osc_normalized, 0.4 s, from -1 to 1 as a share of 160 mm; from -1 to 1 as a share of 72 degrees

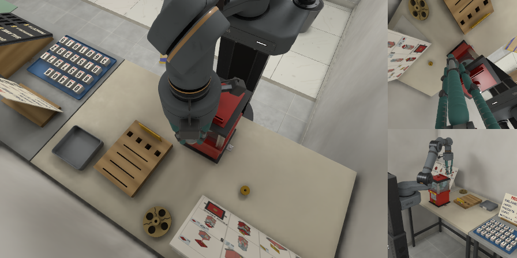R 592 84 289, 1 0 -100, 0 -100 0, 33. Base. Camera 755 191 754, -35 -21 -91, -50 86 -1

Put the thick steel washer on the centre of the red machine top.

[-0.462, 0.052, 0.313, 0.000, 0.000, 0.119, 1.00, 0.000, 0.000, 0.000]
